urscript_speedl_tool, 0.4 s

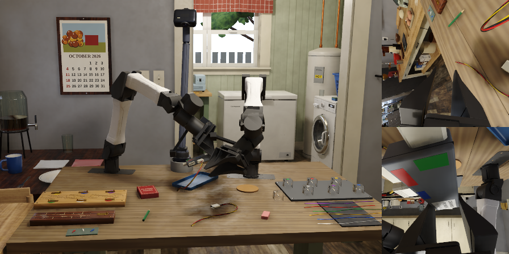R 77 393 1504, 79 62 -1, -9 13 99, 44. L 61 389 1283, -67 59 -45, 44 81 39, 33. Camera 537, 0 19 98, 100 0 0

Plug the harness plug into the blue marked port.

speedl(in_tool([0.010, 0.071, 0.062, -0.46, 0.29, -0.45]), a=5) # right
rq_move(138) # right
speedl(in_tool([-0.017, 0.014, -0.003, -0.07, -0.06, 0.05]), a=5) # left
rq_move(141) # left
